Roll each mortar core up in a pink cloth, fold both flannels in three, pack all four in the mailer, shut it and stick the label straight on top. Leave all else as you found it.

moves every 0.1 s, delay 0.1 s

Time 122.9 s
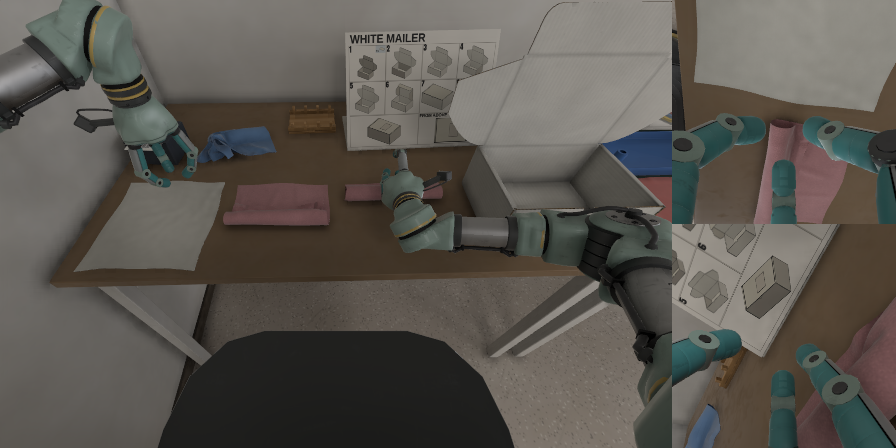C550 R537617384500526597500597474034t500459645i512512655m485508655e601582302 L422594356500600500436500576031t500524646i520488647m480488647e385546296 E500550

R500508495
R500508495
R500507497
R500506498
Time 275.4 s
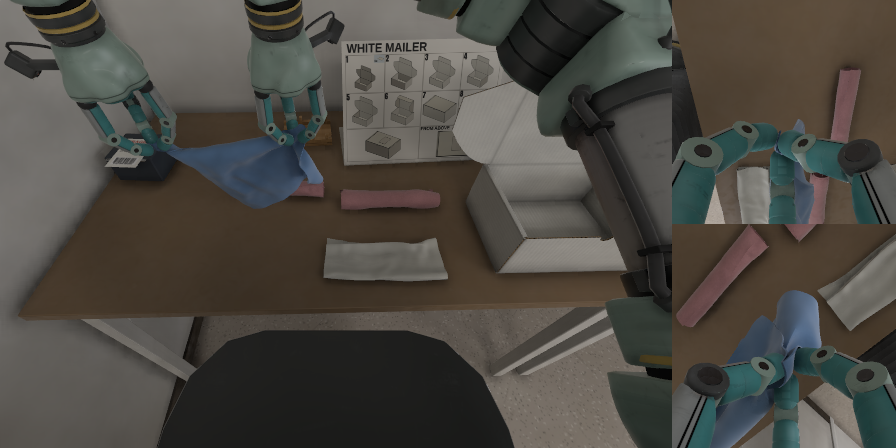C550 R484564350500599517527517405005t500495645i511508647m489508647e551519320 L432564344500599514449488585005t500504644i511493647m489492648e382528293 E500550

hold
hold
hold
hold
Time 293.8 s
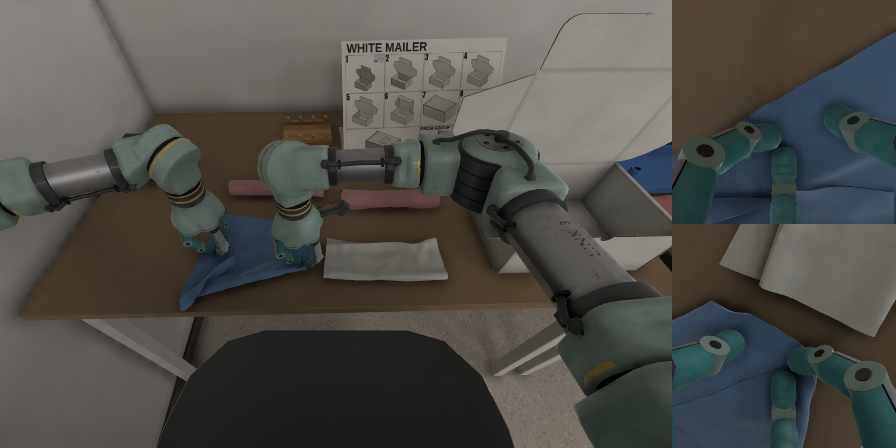C550 R484629335500600500486500401026t500461647i510506647m490505647e553563325 L436629342500600500514500599025t500540646i510494646m490494647e383560297 E500550

hold
hold
Lt500496500
Lt500493503
Lt500492503
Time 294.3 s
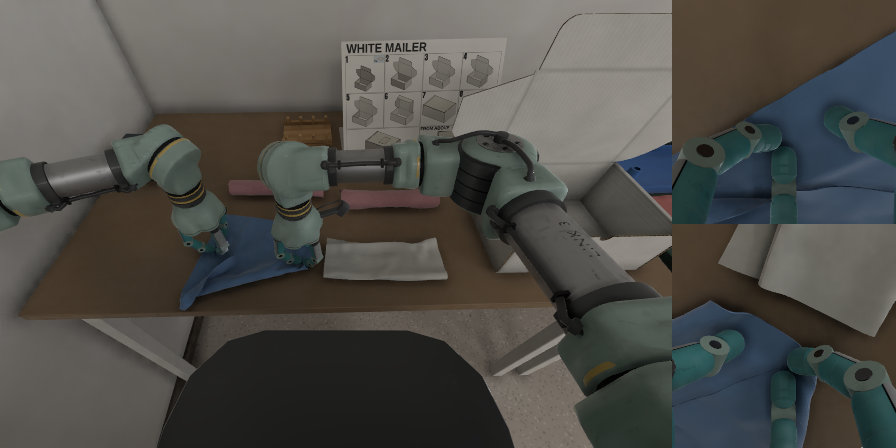C550 R483629335500600500486501401025t500461647i510506646m490505646e553564326 L436629342500600501514499599024t500539646i509495646m491495646e383561298 E500550

Lt500491502
Lt500488500
Lt500486499
R501501500500500500500 Lt500486498
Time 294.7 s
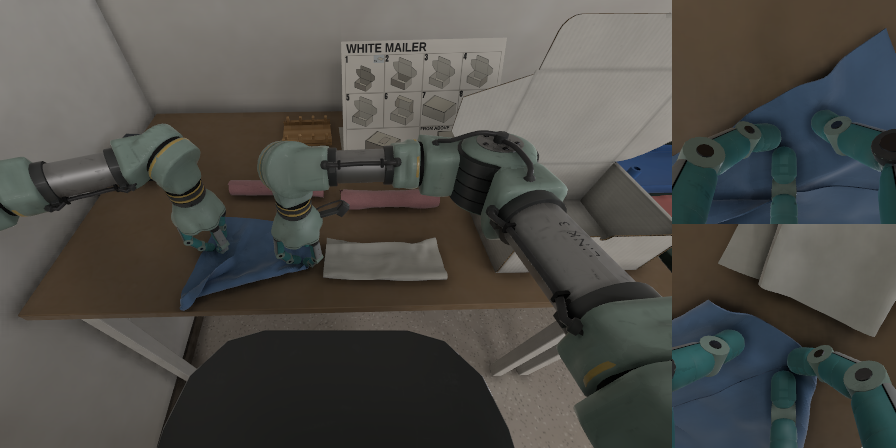C550 R483629335500600500486500401025t500461647i510506646m490505646e553564326 L436629343500600502514498599018t500528649i510494647m490494647e382561297 E500550

Lt500486497
Lt500486496
Lt500486495
hold
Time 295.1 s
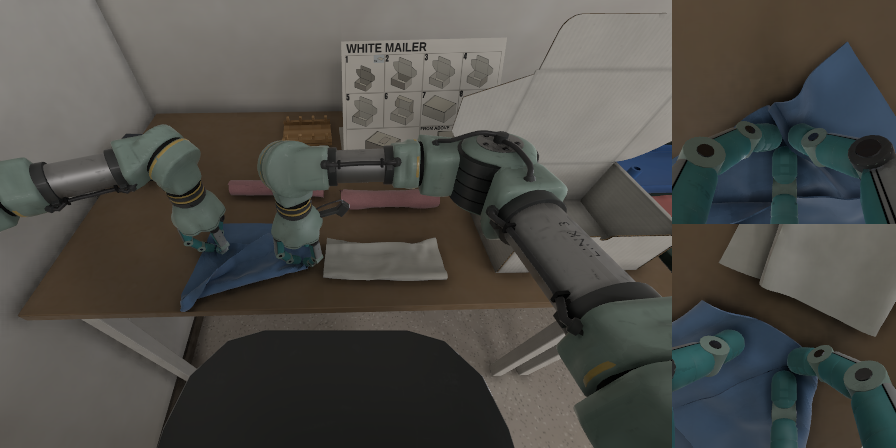C550 R483629335500600500486500401025t500461647i510506646m491505646e553564326 L436629343500600501514499599005t500511646i510495646m491495646e382561297 E500550

Lt500492497
hold
Rt500510500
Rt500507503
Rt500508502
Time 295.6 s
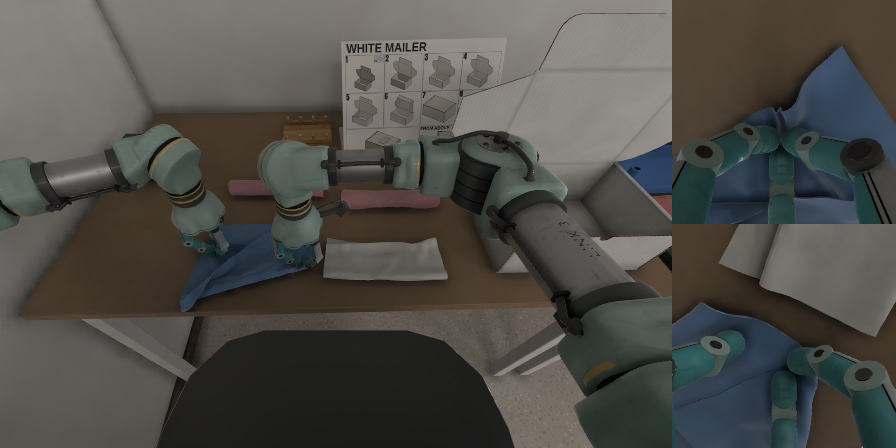C550 R483629335500600500486500401024t500463647i510506646m491505646e553564326 L436629343500600501514499599004t500507646i509493646m491493646e383561297 E500550

Rt500510501
Rt500512499
Rt500513499
Rt500513498
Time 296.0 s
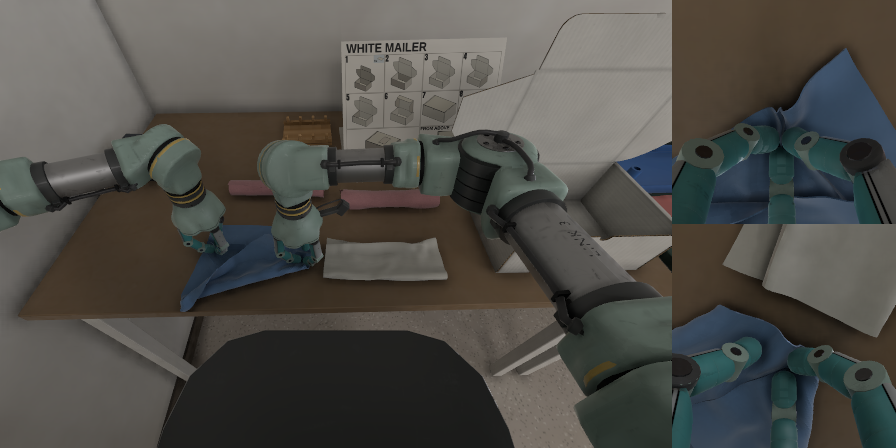C550 R483629336500600501486501401015t500476648i510506646m490506647e553564326 L436629343500600501514499599004t500507646i509493646m491493646e383561297 E500550

R501502498t500513497
Rt500514496
Rt500511496
hold
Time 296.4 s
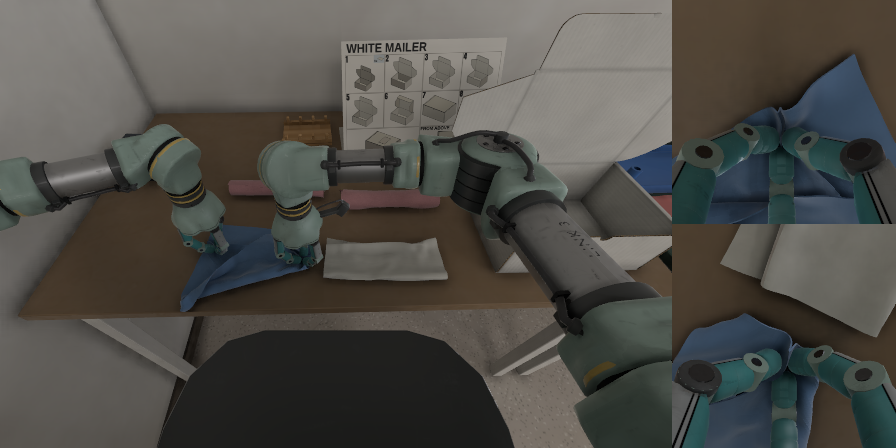C550 R483629336500600501486501401005t500490646i510506646m491506646e553564326 L436629342500600501514499599004t500507646i509493646m491493646e383561297 E500550

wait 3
R501499498 L501499498
R501495498 L501495497
R501490499 L501490497
R501485499 L501485498
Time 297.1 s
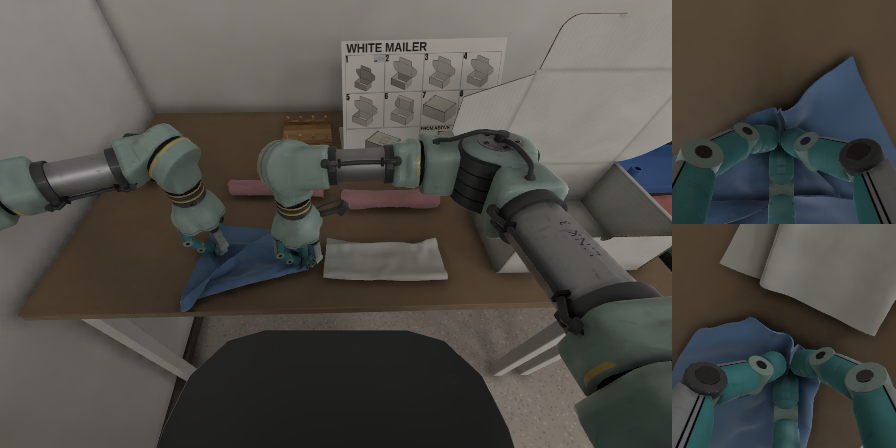C550 R483628335500600500486500401005t500493645i509508647m490507647e553563325 L436629342500600500514500599004t500506645i510492647m491492647e383560297 E500550

R501483499500499500500 L501482499500499500500
R501482499 L501481499
R501480500 L501480498
R500477500500499500500 L501477498500498500500
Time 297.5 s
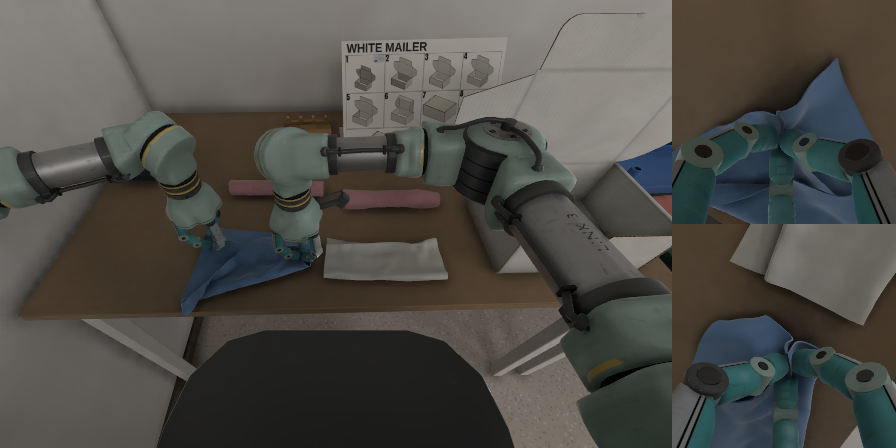C550 R484623335500600500487500401005t500494645i510508647m489508647e553559326 L436623342500600500514500599004t500506645i510492647m490492647e382558297 E500550

R500473500500498500500 L501474498
R500472500501498500500 L500472498501498501500
R501480500501498500500 L500479498
R501489499 L501488498500499500500
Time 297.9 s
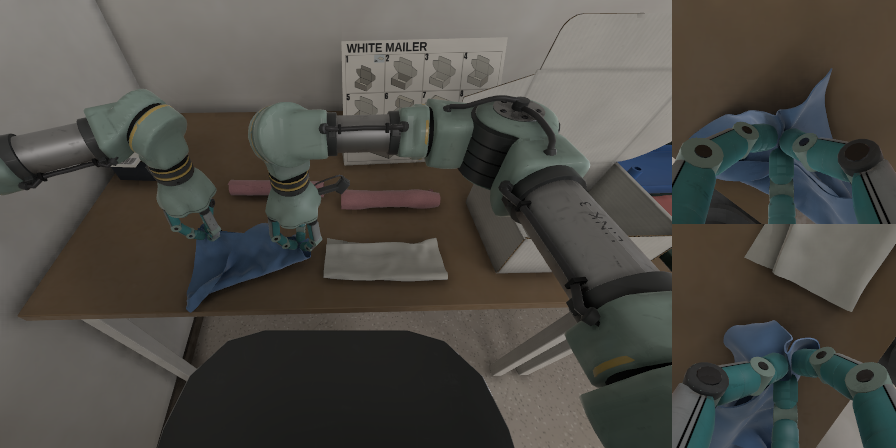C550 R483614336500600501489501401005t500494645i510508647m489507647e553553326 L436615341500600501512499599004t500506645i510492647m490492647e382553297 E500550

hold
hold
hold
hold
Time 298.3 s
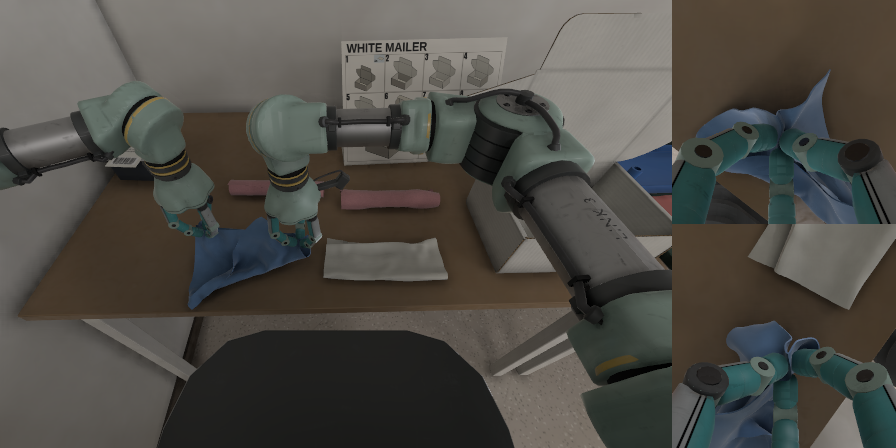C550 R483613336500600501489501401005t500494645i510508647m489507647e553551326 L436613341500600501511499599004t500506645i510492647m490492647e382552297 E500550

hold
hold
hold
hold
